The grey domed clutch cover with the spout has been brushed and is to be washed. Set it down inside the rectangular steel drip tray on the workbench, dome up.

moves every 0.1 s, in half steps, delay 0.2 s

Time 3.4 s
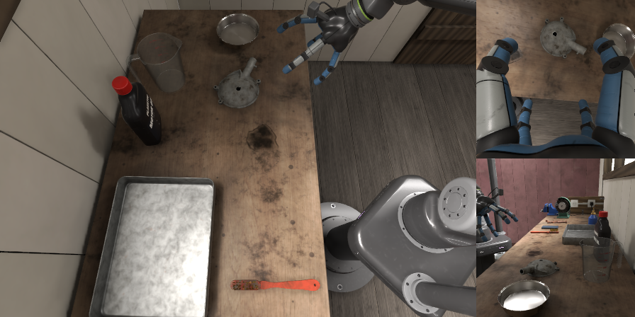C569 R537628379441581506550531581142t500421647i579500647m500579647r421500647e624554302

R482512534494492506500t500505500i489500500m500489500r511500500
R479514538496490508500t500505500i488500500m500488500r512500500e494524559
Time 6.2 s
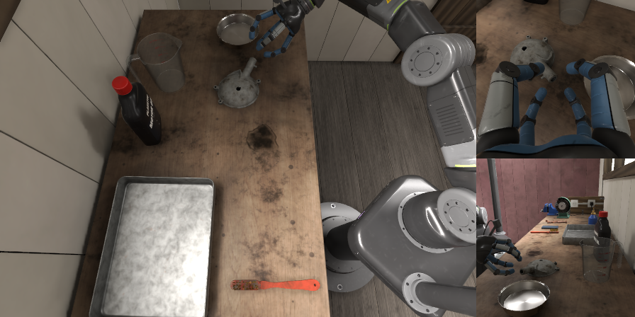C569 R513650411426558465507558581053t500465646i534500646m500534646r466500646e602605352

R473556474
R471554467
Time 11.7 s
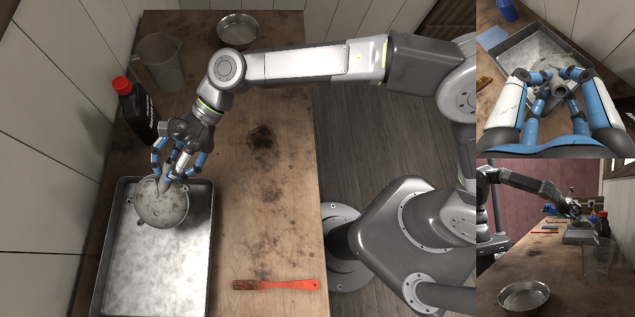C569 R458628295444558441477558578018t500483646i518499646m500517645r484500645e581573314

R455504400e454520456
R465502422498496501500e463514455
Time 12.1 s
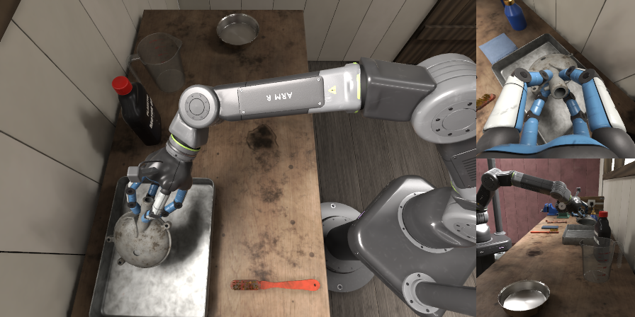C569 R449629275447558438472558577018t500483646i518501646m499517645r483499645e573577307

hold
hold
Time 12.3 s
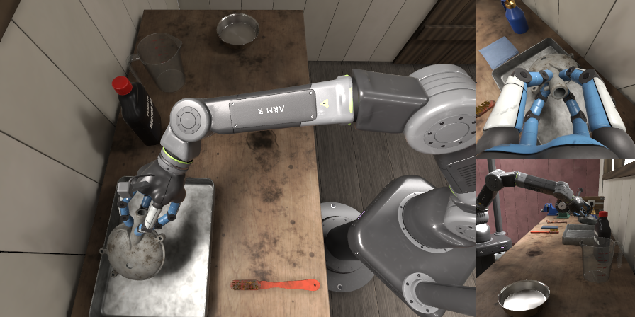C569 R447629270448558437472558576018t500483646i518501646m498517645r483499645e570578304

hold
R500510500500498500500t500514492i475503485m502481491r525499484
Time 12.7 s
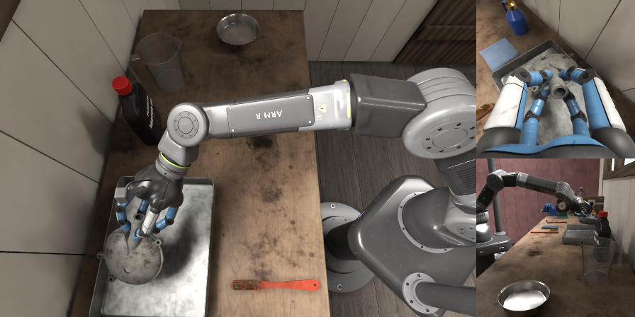C569 R447629268448557437472558576018t500483646i518501646m499517645r483499645e569578303

R505566504t500511494
R506576506498496501500t500510495i480503489m502486494r521499488
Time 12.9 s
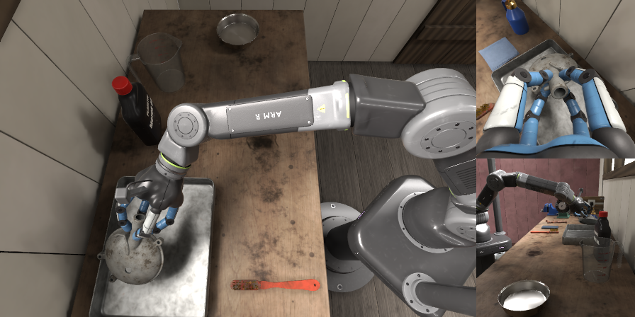C569 R447630268448558437471558576018t500483646i518501646m499517645r483499645e569578303

R508576509498496501500
R508568512i481503489r520498488
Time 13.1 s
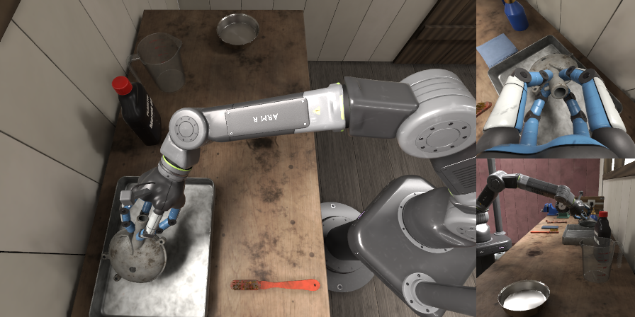C569 R447635269449558436470558576018t500483646i518500646m499517646r483500645e568580304

R509556511500496500500m501487494
R508548509t500509495
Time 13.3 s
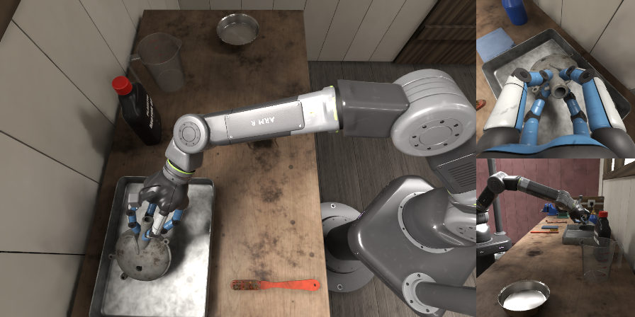C569 R447642269449557436470558576019t500483646i518501646m500517646r483500645e567582305

R509544511500496500500
R511544512t500508496i482500490m503486493r520500488
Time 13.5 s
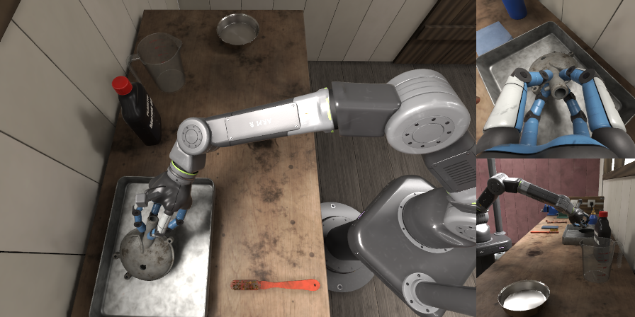C569 R448647270450557435469558575019t500483646i518501646m499518646r483500645e567583307

R511546512
R511546512502498499500t499507497i483498491m505484492
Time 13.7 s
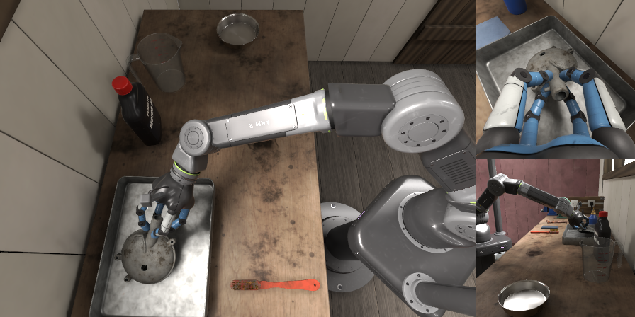C569 R449650271451557435468558575019t500484645i517503645m498519646r483499645e566584308

R509544513502496499500
R508542512t499506498i484496492r521502488
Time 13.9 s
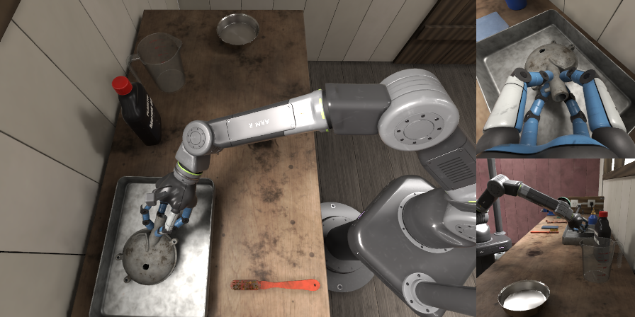C569 R450654272451557434468558575019t500484645i517503645m498519647r483499645e566585309

R507538510
R504526507t499506498i484494492m506482491r520504488
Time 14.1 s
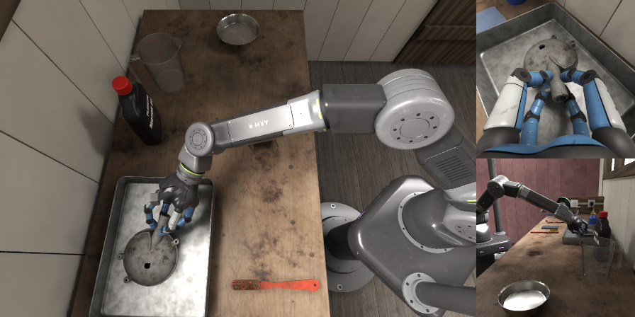C569 R450657273452557434467558574020t500484645i517504645m498520647r483499645e565587310

hold
Rt499507497i484492492m507482490r521505487
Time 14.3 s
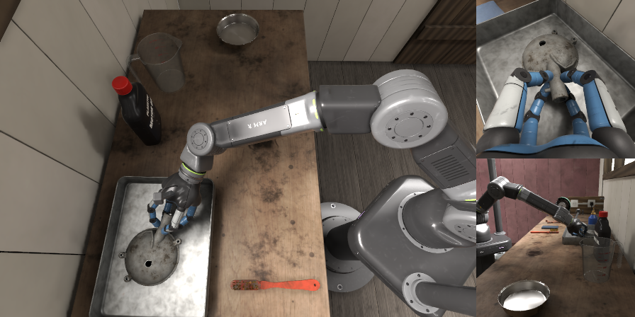C569 R451660274452557433467559574020t500484645i517505645m497520647r483498645e565588311

Rt499507497m507481490r521506487
hold
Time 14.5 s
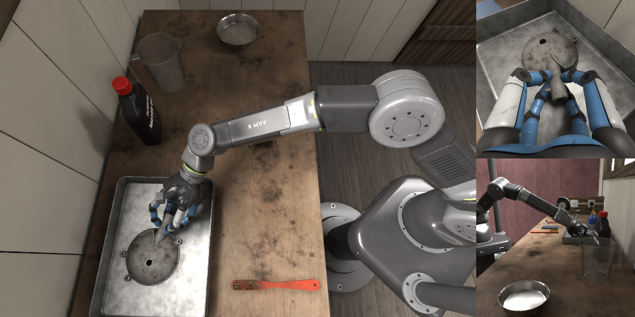C569 R451662274452557433467559574021t500483645i517505645m497520648r483498645e565589312

Rt499508497i484491492m507481490r520507488
R500500500500500500500
Rt499508496i484490492
hold
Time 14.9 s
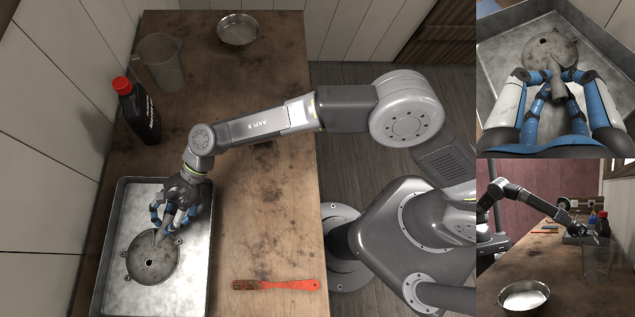C569 R451662274452557433467559574021t500482646i518504645m498520647r484498645e565589312

Rt499508497i483489492r518508489
Rt499505498i489494495m503488494r511503494
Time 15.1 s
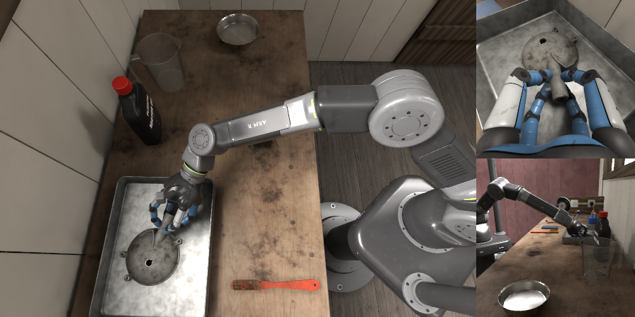C569 R451662274452556433467559573021t500482646i519504645m499520647r484498644e565589312

Rt500501500i498499499m501498499r502501499
Rt500499500i500501500m500501500r499500500
Rt500498500i501500500m500501500r499500500
Rt500498500i501500500m500502500r498500500
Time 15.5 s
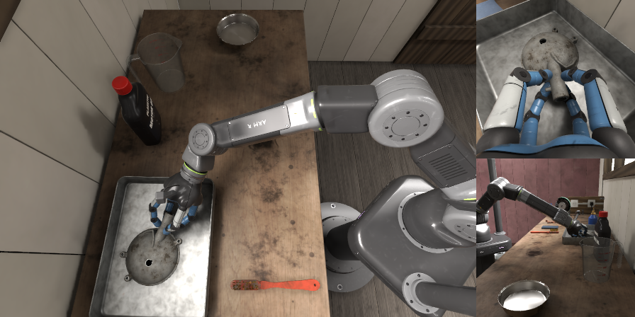C569 R451662274452556433467559573023t500482646i520504646m499521648r484498645e565589312

Rt500497500i502499500r498500500
Rt500492500i508498500m501509499r491501500
Rt500487500i514497500m501513498r485501501
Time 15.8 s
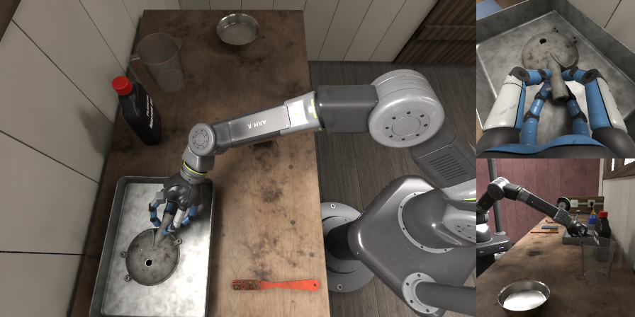C569 R451662274452557433467559574026t500480646i521505646m498522648r482498645e565589312

Rt500484501i517497501m501515499r482501502
Ri512498501
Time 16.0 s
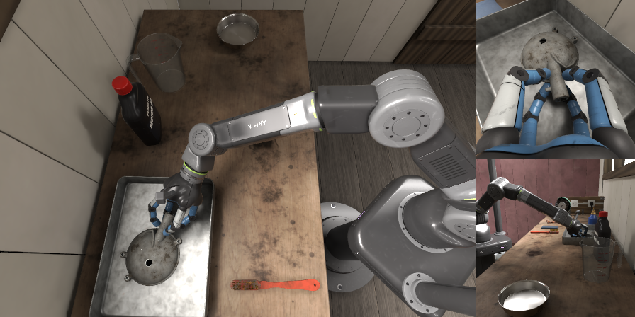C569 R451662274452557433467559574031t500477646i523504646m499524648r480498645e565589312

Rr492501500
Rt500498500i502499500r496501500
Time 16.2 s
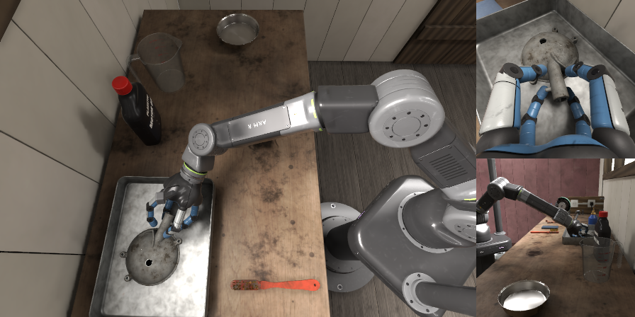C569 R451662274452557433467559574050t500467646i532502646m499533646r470499646e565589312

Ri501499500
Rm501501500
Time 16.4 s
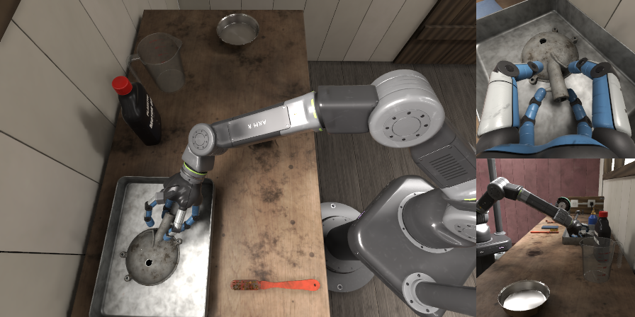C569 R451662274452557433467559574060t500462647i538501647m499538647r463499647e565589312

R502498503
R508496512502500499500
R513486520
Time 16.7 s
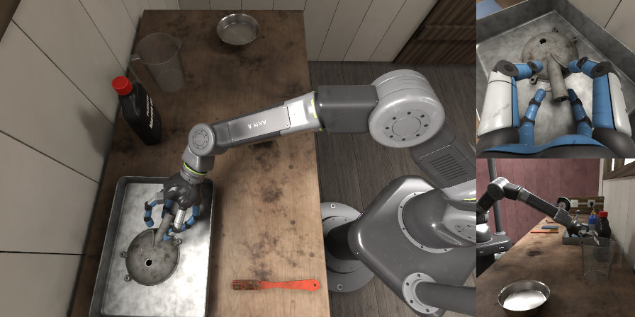C569 R451662274452557433467559574061t500461647i539500647m500539647r462500646e565589312

R519472528503500501500
R520452534
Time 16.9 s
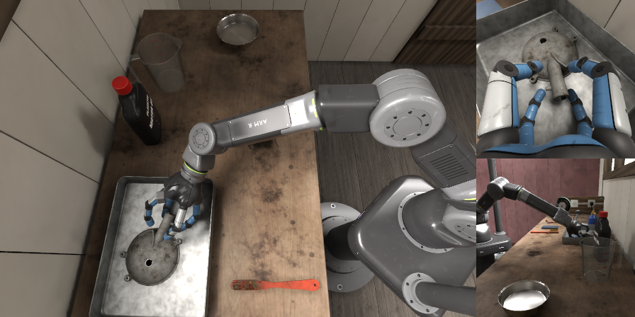C569 R452661275452557433467559574062t500461647i539500647m500539647r462500646e565589312

R522428541
R524408544
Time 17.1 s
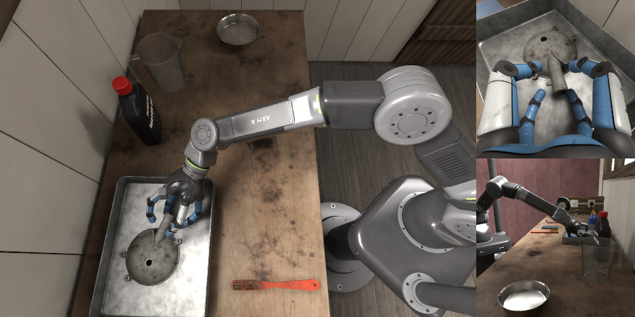C569 R453659277452558434467558574062t500461647i539500647m500539647r462500646e566587312

R527394547
R527392552
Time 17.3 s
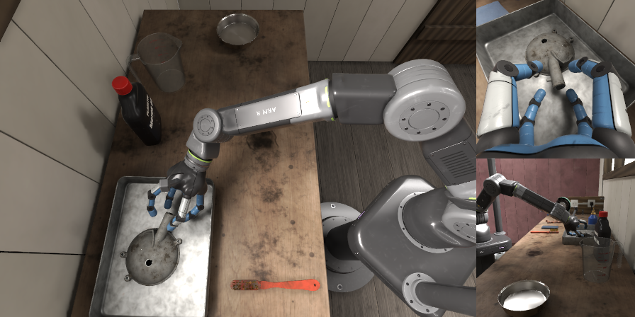C569 R455653280452558434466558574062t500461647i539500647m500539647r462500646e569584313

R528400549
R524416547
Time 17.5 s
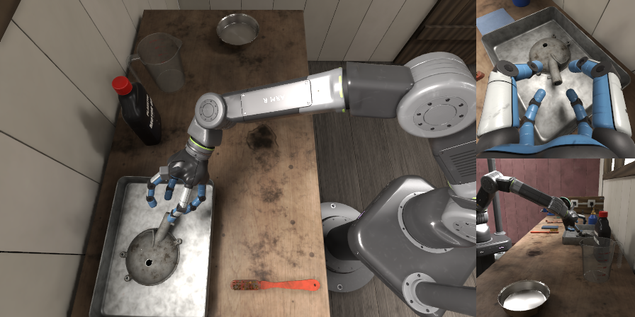C569 R457645284452558434467558575062t500461647i539500647m500539647r462500646e572580312

R519438536
R512460526
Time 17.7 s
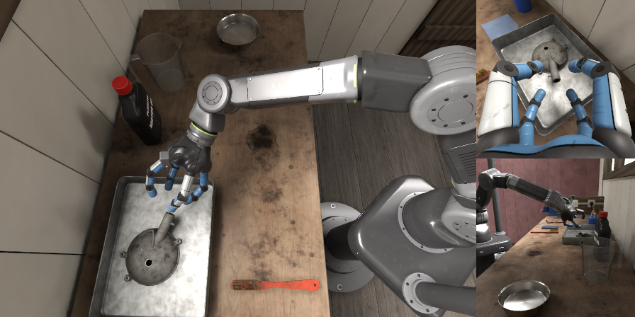C569 R459637288452558434467558575062t500461647i539500647m500539647r462500646e575577312

R507478514
hold
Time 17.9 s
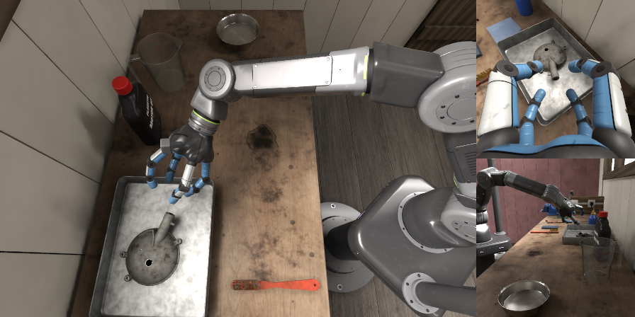C569 R461632291452558434466558575062t500461647i539500647m500539647r462500646e578575312

hold
hold
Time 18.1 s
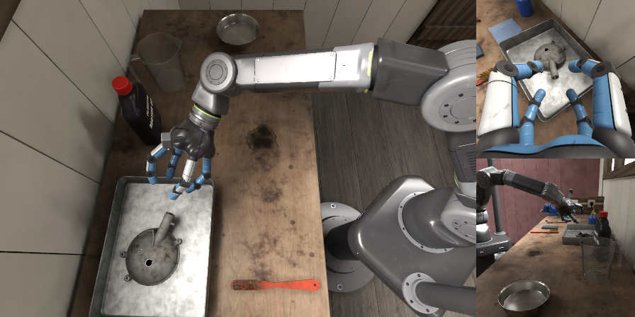C569 R462630292452558434467558574062t500461647i539500647m500539647r462500646e578575312

hold
hold
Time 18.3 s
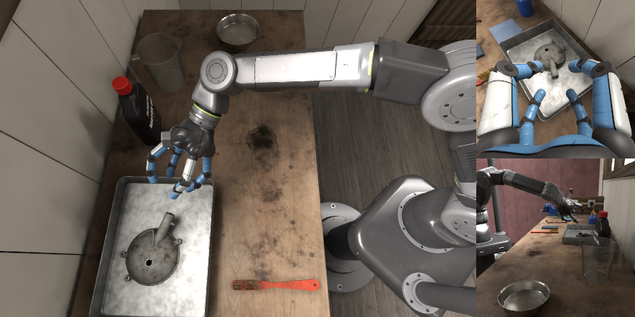C569 R462630293452558434467558574062t500461647i539500647m500539647r462500646e578575312

hold
hold
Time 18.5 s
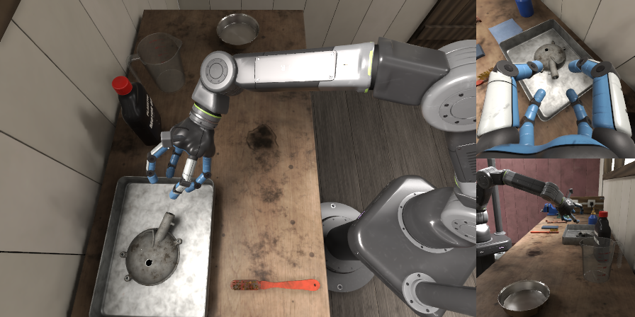C569 R462630293452558434466558574062t500461647i539500647m500539647r462500646e578575312

hold
hold
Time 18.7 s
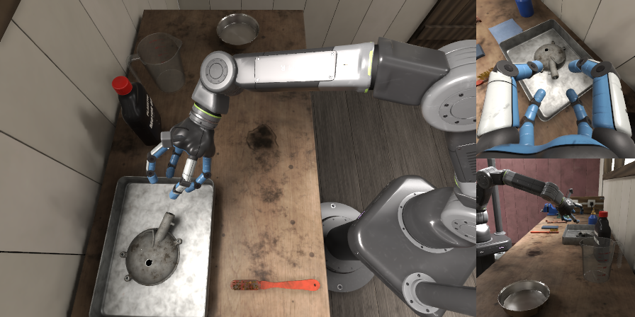C569 R462630293452558434466558574062t500461647i539500647m500539647r462500646e578575312

hold
hold
